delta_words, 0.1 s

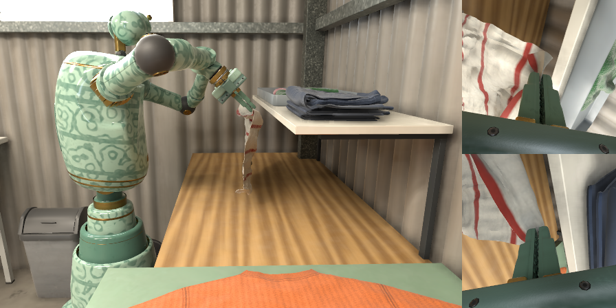R 64 111 1113, 72 69 1, 69 -72 1, 2. L 53 111 1541, 74 67 1, 67 -74 1, 2. Base. Camera 1229, 0 23 97, 100 0 0

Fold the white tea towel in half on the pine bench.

R left 24 down 2 away 6 tipleft 7 open 3 L left 24 down 2 away 9 tipleft 6 close 2 B500500500
